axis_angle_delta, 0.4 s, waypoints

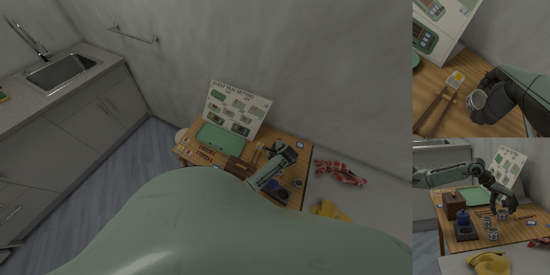R 392 -506 41, 0 0 -100, 71 -70 0, 56, tips 19 17 149, 31 92 150, 8 92 150, -13 48 79. Base. Camera 97 -13 858, 51 -10 -85, -18 -98 0

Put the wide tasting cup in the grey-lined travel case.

position: 0.0 0.1 -0.2; rotation: -0.93 -0.34 -0.12 0.2; gripper: 3.6; thumb: 0.1 0.7 -0.1; index: 0.0 -0.5 0.0; middle: 0.0 -0.4 0.0; ring: 0.0 0.0 -0.3
base: 0.0 0.0 0.0
